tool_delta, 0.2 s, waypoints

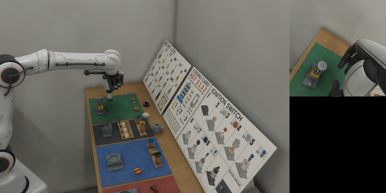R -192 713 1277, -1 100 3, -12 -3 99, 22, tips 24 36 154, 24 97 157, 9 62 104, -14 56 90, -31 57 80. Base. Camera 800, -1 49 87, 100 1 0

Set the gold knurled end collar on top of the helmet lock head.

R414488532500500499499t500499500i500500500m500500500r500501503l501500503 B499500500
